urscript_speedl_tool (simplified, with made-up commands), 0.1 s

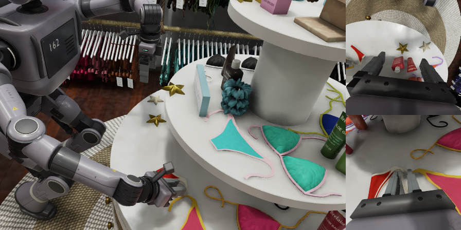R 85 706 527, 66 56 50, 61 -1 -79, 24. L -38 522 886, 0 100 0, 21 0 98, 94. Camera 743, 6 63 78, 100 -10 0

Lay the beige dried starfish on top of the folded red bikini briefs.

right: speedl(in_tool([0.008, -0.133, -0.054, -0.08, 0.07, 0.03]), a=5)
right: rq_move(161)
left: speedl(in_tool([0.000, 0.000, 0.000, 0.00, 0.00, 0.00]), a=5)
left: rq_move(0)
